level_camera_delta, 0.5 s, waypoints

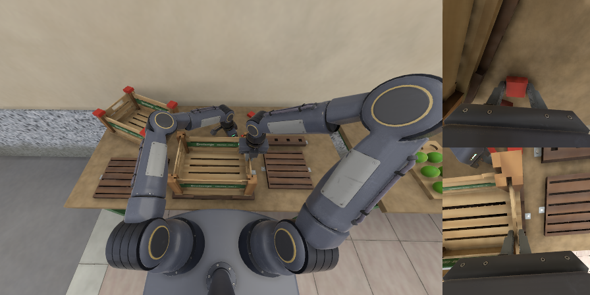R 125 605 348, 0 100 0, 100 0 -2, 10. L 59 740 561, 19 98 9, -43 0 90, 48. Base. Camera 746, 0 83 56, 100 0 0

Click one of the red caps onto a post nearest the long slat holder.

R500489500500500500514 L501488500500500500483
